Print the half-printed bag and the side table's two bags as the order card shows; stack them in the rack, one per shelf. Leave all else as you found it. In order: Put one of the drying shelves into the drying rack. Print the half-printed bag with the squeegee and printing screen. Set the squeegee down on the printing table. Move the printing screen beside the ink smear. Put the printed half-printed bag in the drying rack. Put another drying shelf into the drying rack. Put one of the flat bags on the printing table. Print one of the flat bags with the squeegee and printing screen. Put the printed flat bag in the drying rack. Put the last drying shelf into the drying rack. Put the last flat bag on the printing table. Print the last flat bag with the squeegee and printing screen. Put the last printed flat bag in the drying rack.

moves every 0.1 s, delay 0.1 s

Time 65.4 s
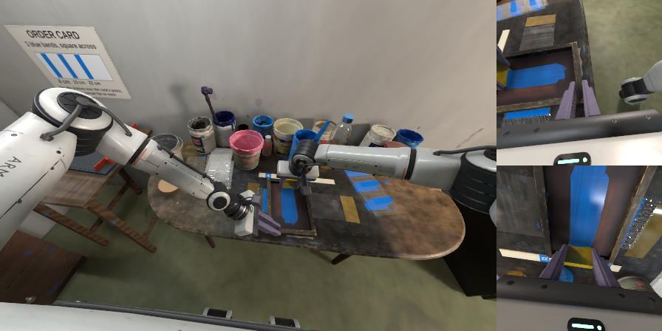C547 R544639355504595530401500512051e595548290 L527641309568573495491501400014e430536312 E506547

R502481500 L500499500
R505471501499500501500 L501491500
R513470501498500501500e512480496 L504482500
R526481501496500501500 L518483499
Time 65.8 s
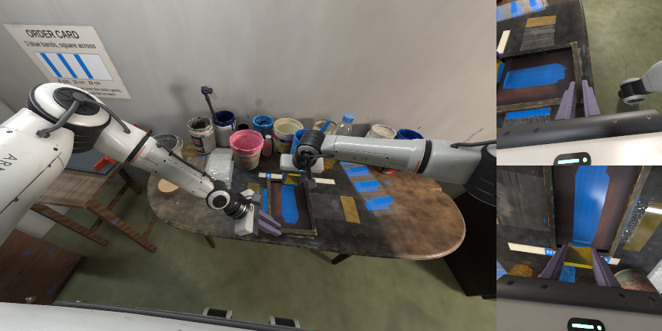C547 R546630355503596529401500512051e597544289 L527638309567574494491500400014e431534312 E506547

R538495501493500500500 L533491497
R541501501493500501500 L541497496
R536503501494500501500 L540499497
R523507501496500500500 L531505497
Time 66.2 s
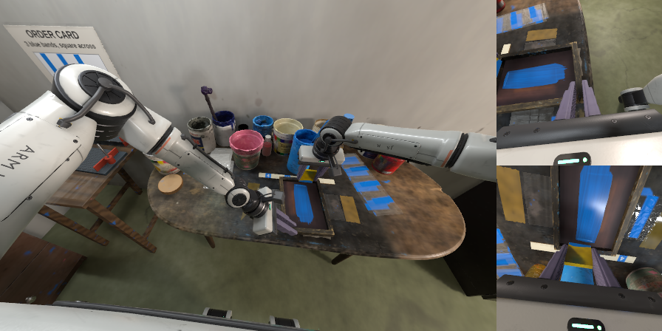C547 R563628356502598519401499512051e605540285 L543635307567574494491500400014e449528312 E506547

R510513501 L519511498
R503517500 L508514500
R500519500 L502513500
R500518500 L500507500
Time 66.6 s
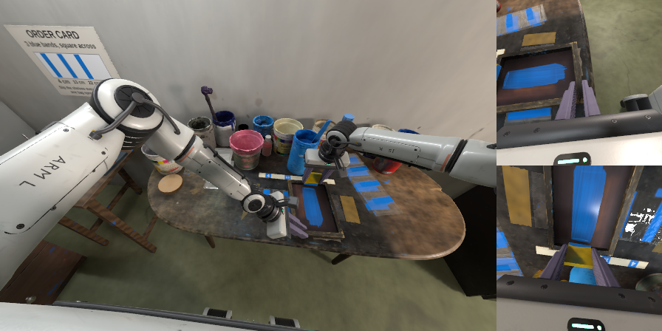C547 R566634356502598518401500512051e605543285 L548640306567574494491500400014e454533311 E506547

R500515500 L499502500
R500512500
R500508500
R500505500
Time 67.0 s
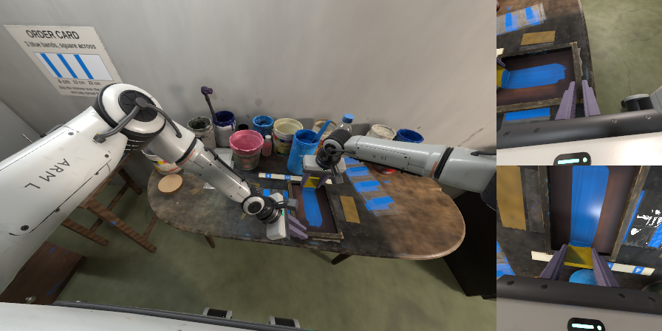C547 R566639356502598518401500512051e603546285 L548641306568573494491501400014e454534311 E506547

hold
hold
R499505488
R497505477
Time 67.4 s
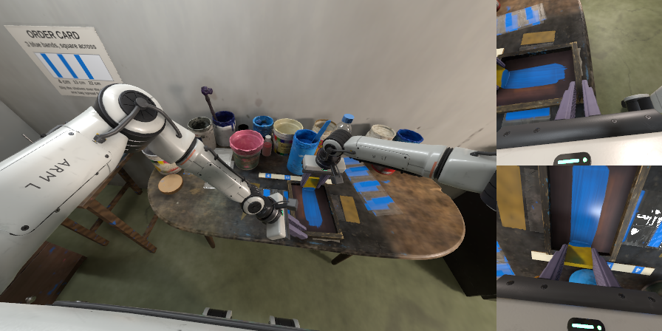C547 R566639356502598519401500512051e603546285 L548641306568573495491501400014e454534311 E506547

R497505470
R497505469
R497504468
R498504468
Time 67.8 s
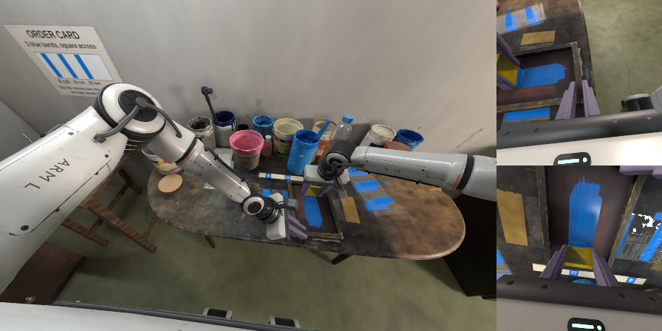C547 R564640342502598520401500512051e611545280 L548641306568573494491501400014e454534311 E506547

R497504469
R497504469
R497504468
R498504469
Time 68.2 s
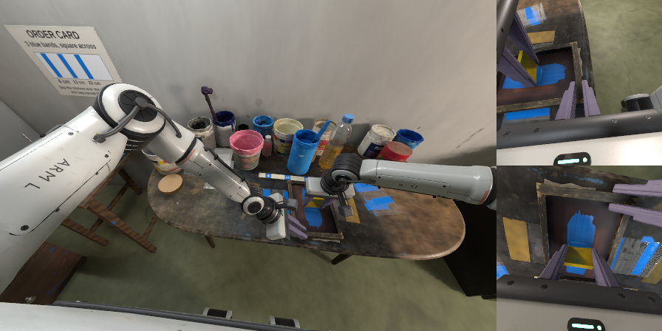C547 R563640331502598519401500512051e615544276 L548641306568573494491501400014e454534311 E506547

R498504473
R498504479e505498495
R499504487
hold
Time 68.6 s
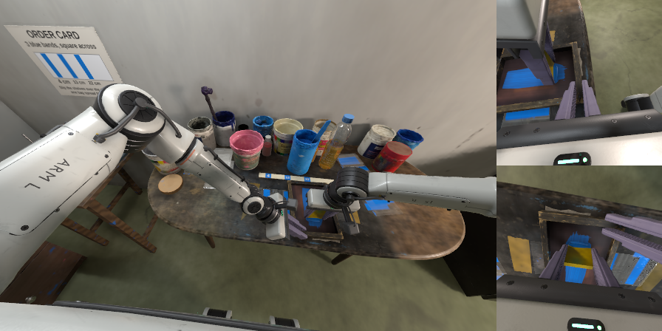C547 R561640321502598519401500512051e619544272 L548641306568573494491501400014e454534311 E506547

hold
R501495496
R501485496 L500499501
R500477500 L500490501
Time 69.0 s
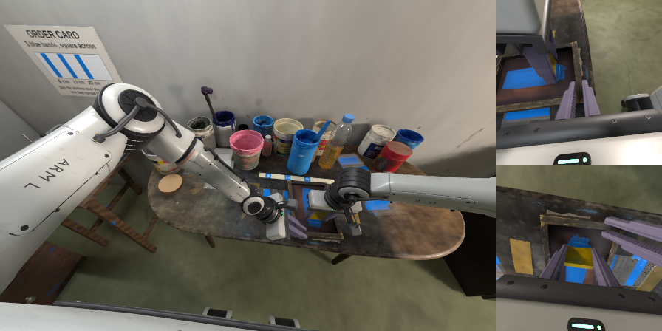C547 R562638320502598518401500512051e619543272 L548641306568573494491501400014e454534311 E506547

R500476498 L497481501
R503475496 L483482502
R504475494501500500500 L467490504
R507484487503500499500 L458496505
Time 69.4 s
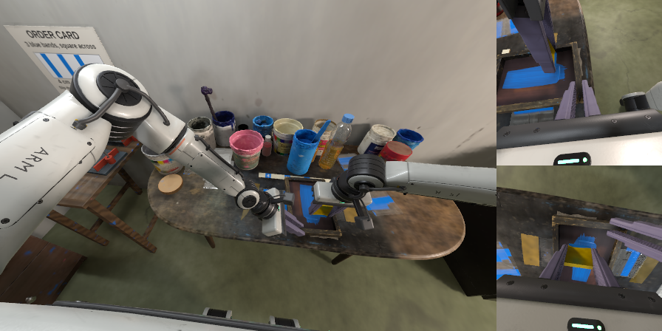C547 R562627319502598518401500512051e621539270 L543635307567574495491500400014e451528311 E506547

R511494480504501499500 L454499505
R512501479504501500500 L453500505
R509504483503500500500 L454500506
R506506489 L456501506
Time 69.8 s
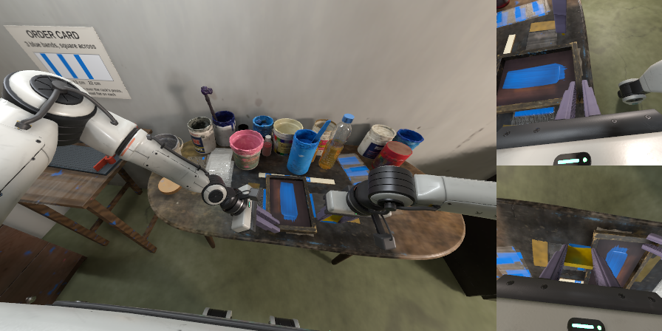C547 R567625311503597524401500513051e627537261 L522634310567574494491500400014e428530311 E506547

R504509493 L459501505
R502515496500500499500 L469500503
R501520499 L480500503
R500524500 L490500502
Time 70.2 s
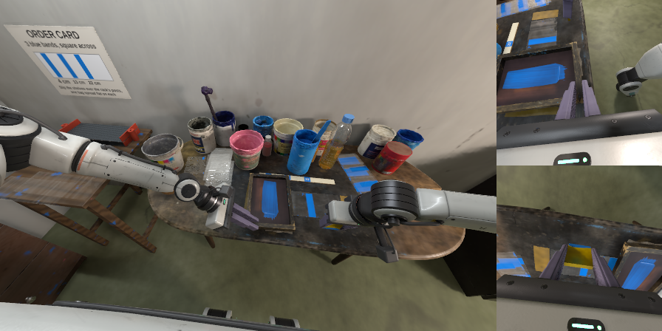C547 R568630308504597525401501513051e629539258 L507634311567574494491500400014e405537304 E506547

R500525500e497508505
R500520500e497507504
R500514500e499505502
R500507500e499501502
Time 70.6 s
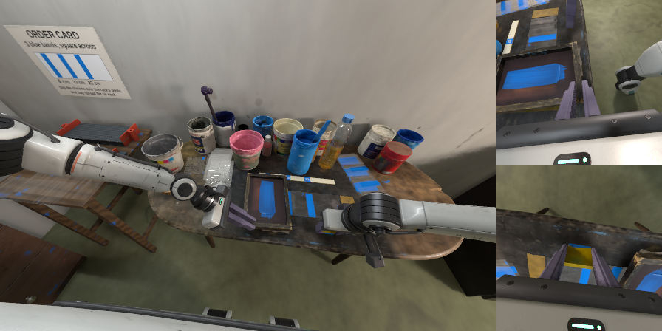C547 R568640308504597525401500513051e627544261 L505634312567574494491500400014e402538302 E506547

hold
hold
hold
R500502500
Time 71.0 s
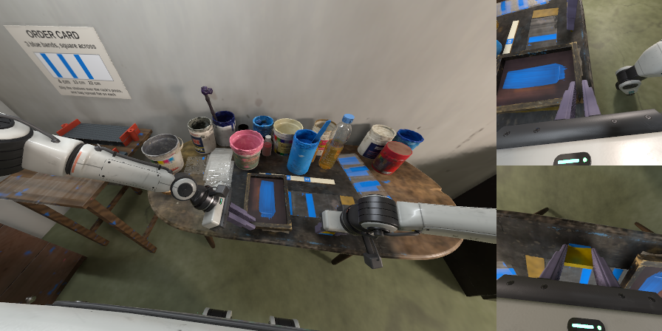C547 R568641308504597525401500513051e626544261 L505634312567574494491500400014e402538302 E506547

R500503500500500500521
R500503500
hold
L500500500
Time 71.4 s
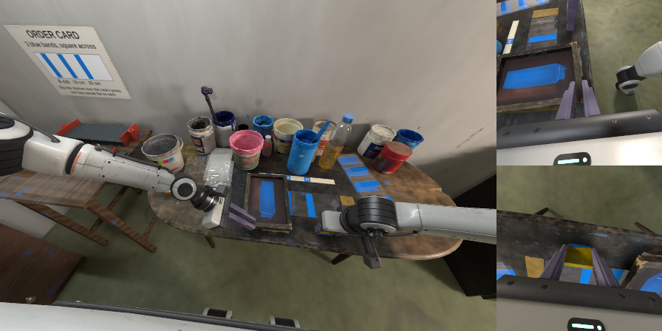C547 R568642309504597525401500513051e626544261 L505634312567574494491500400014e402538302 E506547

hold
hold
R500497499
R499486497
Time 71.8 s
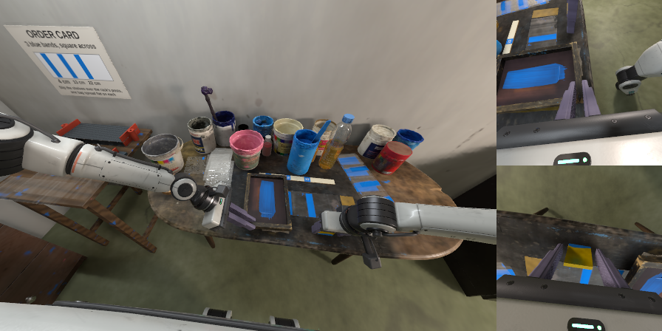C547 R568642308504597525401500513072e626544261 L505635312567574494491500400014e402538302 E506547

R500473495
R502464498499500501500
R506463504497500501500
R515477519494500500500
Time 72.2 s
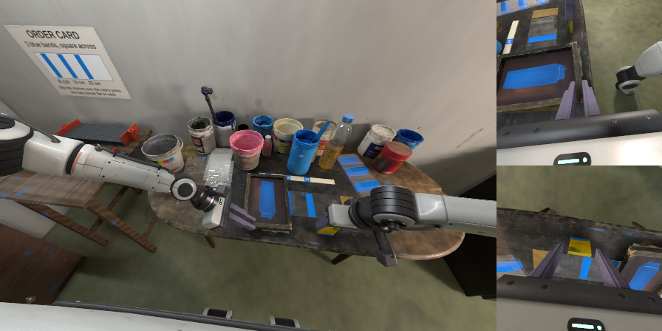C547 R569629308503597524401500513072e629540258 L505635312567574494491500400014e402538302 E506547

R523493535490500500500
R525500543489500502500
R525502542490500502476
R523508537491499501500
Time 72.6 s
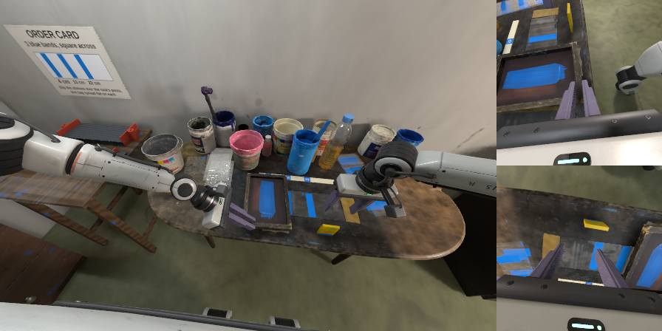C547 R580626325501600508401499513072e625536264 L505635312567574494491500400014e402538302 E506547

R519516532492499500460
R512521520495500500460
R506521507499500500460
R503513501
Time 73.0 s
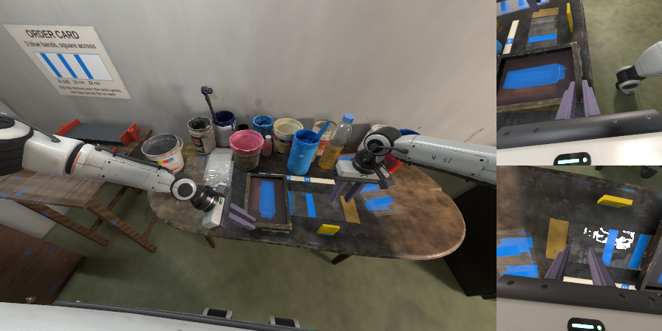C547 R585633334499600499401499512032e619539271 L505635312567574494491500400014e402538302 E506547

hold
hold
hold
hold
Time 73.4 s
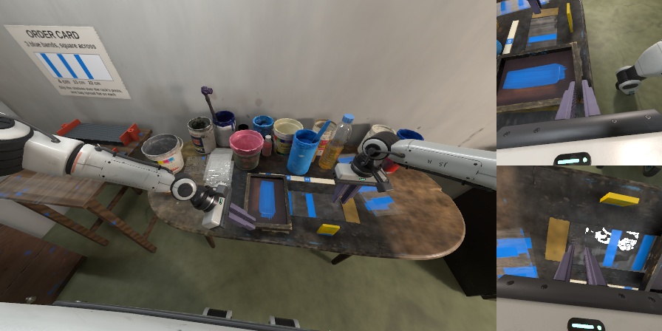C547 R586635334500600500401500512022e619541272 L505635312567574494491500400014e402538302 E506547

hold
hold
R500512500
R500522500e495506505
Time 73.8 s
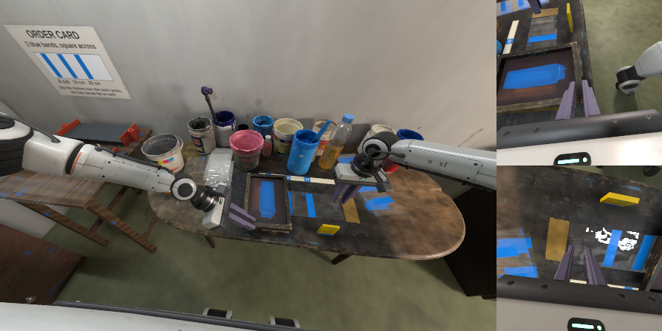C547 R586635334500600500401500512022e619541272 L505635312567574494491500400014e402538302 E506547

R500522500
R500516501
R500513500
R500510499
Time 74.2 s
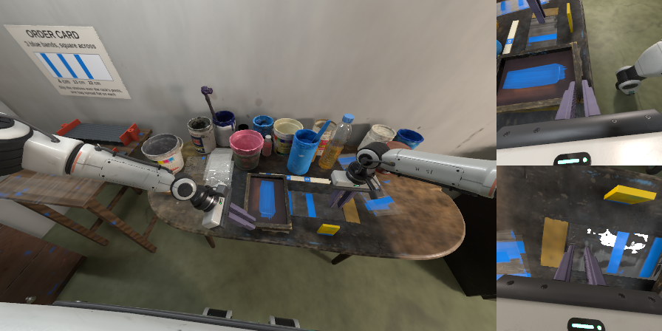C547 R586644334500600500401500512022e617544274 L505634312567574494491500400014e402538302 E506547

R500505500
hold
R500504499499500500490
R500504499500500500490
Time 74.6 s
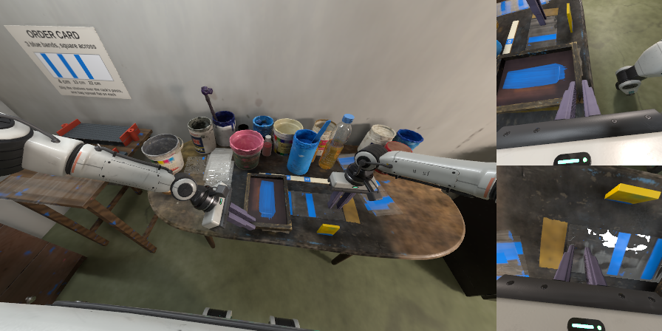C547 R586645334500600500401500512022e617545274 L505634312567574494491500400014e402538303 E506547

R500504499500500500490
R501504499500500500492
R501504499500500500494
hold
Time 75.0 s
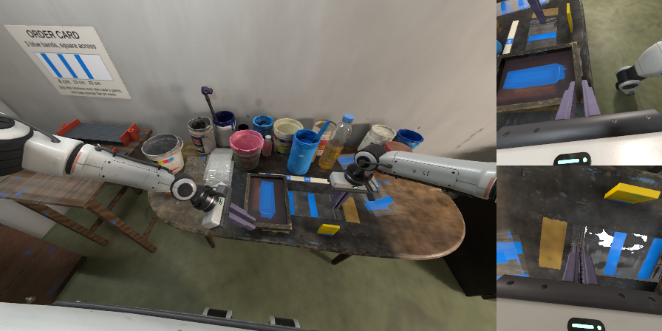C547 R586645334500600500401500512004e617545274 L505634312567574494491500400014e402538302 E506547

R501504499499500500495
hold
hold
hold
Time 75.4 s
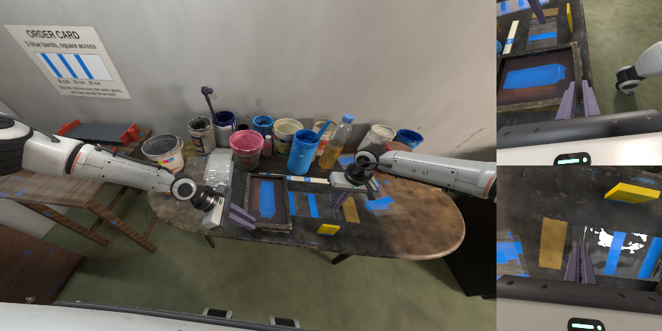C547 R586645334500600500401500512002e616545274 L505634312567574494491500400014e402538303 E506547

hold
hold
hold
R501491499
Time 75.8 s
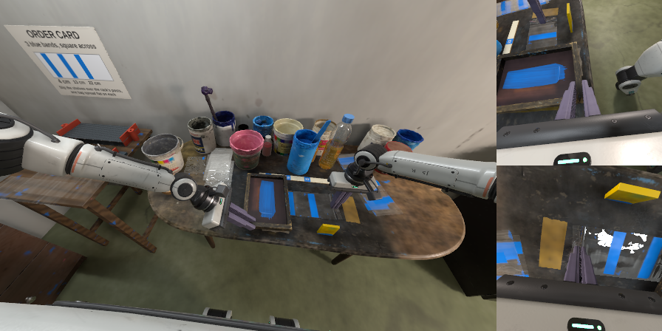C547 R586645334500600500401500512002e616545274 L505634312567574494491500400014e402538303 E506547

R501478499
R500467500
R499463499
R499458500500500501500
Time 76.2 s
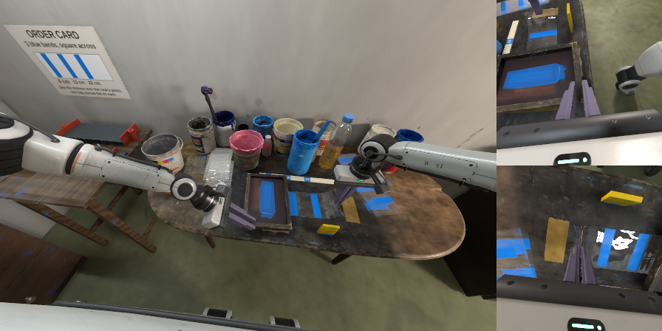C547 R586633334500600500401500512002e619539272 L505634312567574494491500400014e402538302 E506547

R498454500500500502500
R498451500500500503500
R497451500500500503500
R497451500500500503500e502479496
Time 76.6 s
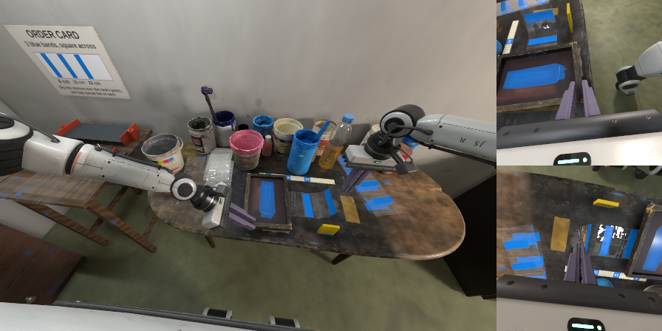C547 R585614334497600501401497512002e622533269 L505634312567574494491500400014e402538302 E506547

R498450501499500503500
R498450500499500503500
R498451500500500503500 L500501500
R498451501500500503500 L500508500
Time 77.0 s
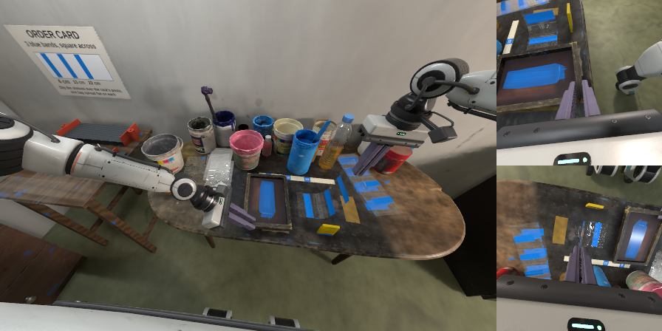C547 R584592334492600501401492512002e623525267 L505635312567574494491500400014e402538302 E506547

R497450501500500503500 L500515500
R496450500500500502500 L500515500
R496451498500500503500 L500511500e503506501
R492452493500500505500
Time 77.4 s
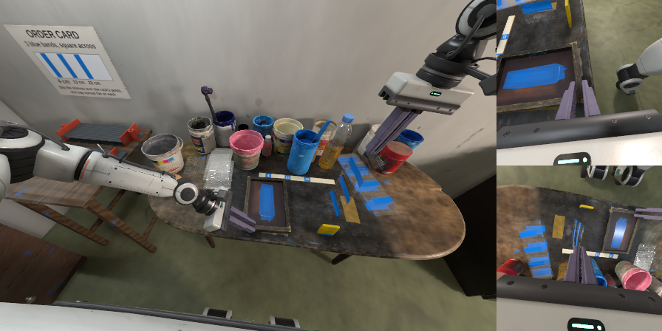C547 R582569334488599501401488512002e622518266 L505640312567574494491500400014e403543302 E506547

R487454488501500507500e500484493 L500502500
R482458481501500509500
R478462476501500511500
R476468473501499511500
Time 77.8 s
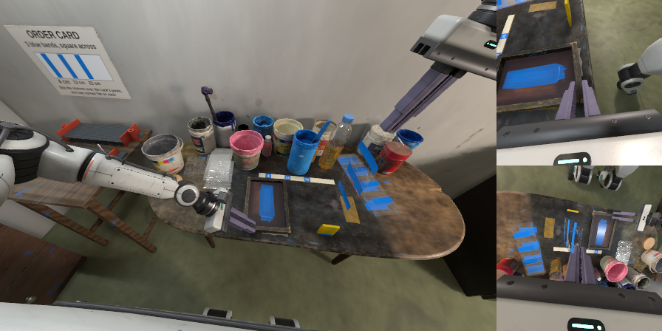C547 R576550328476597503404476512002e622512263 L505641312568573495491501400014e404543303 E506547

R476472473500499511500
R481479479500499509500
R488486486500499506500 L500500500499500501522
R494494493
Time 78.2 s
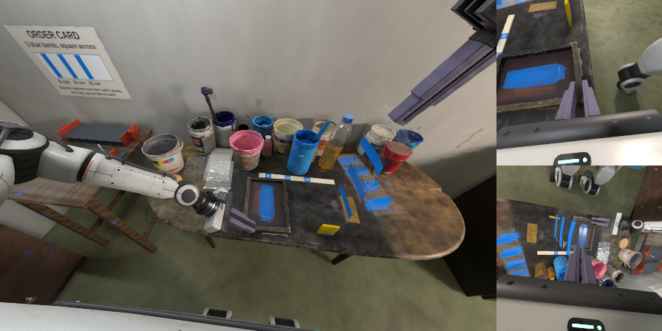C547 R567539317463593504408463510002e625511258 L505641312568573494491500400014e403543303 E506547

hold
L500500500500500500500
hold
R500500500
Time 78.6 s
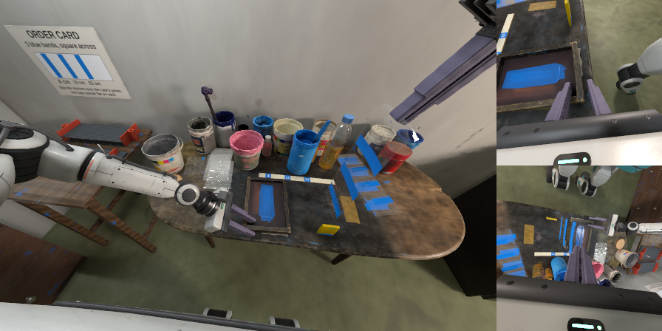C547 R566538316462592504408461510002e625511257 L505641312567574494491500400036e404543303 E506547

L500498500
L500487500
L500473500
L500462501
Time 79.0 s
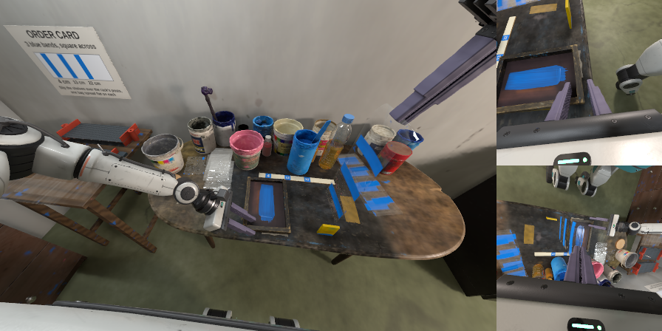C547 R566538316462592504408462510002e625511257 L505637312567574494491500400036e403541303 E506547

L499456501
L498452501501502501500
L495451502502505501503
L489458504503510503500
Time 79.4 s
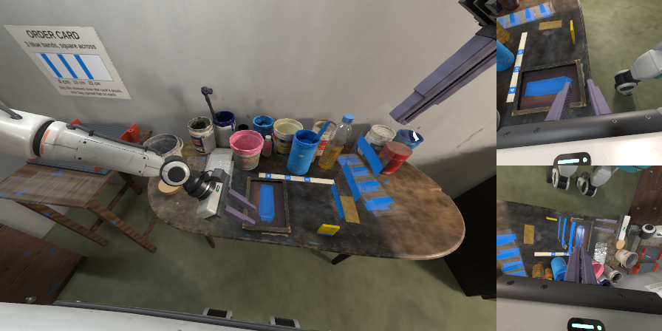C547 R566538316462592504408462510002e625511257 L504617312566575494489501401036e400527301 E506547

L484469506505514505504e488490490
L482478508506516505500e495490494
L481484509506516505500e497494496
L480487510507516506500
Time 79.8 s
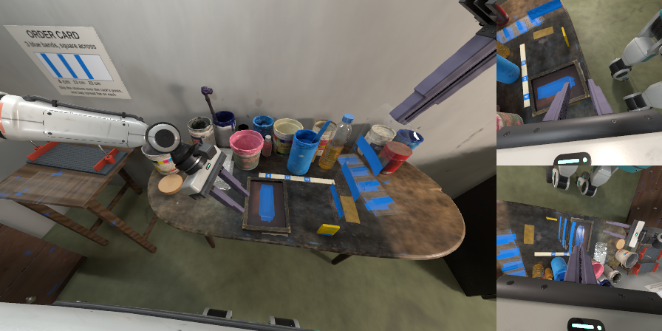C547 R566537316462592504408462510002e625511257 L496603316558580486466509406040e394520295 E506547

L479489510507516506503
L480489510507517506500
L480489509506517506500
L480490509506516506500
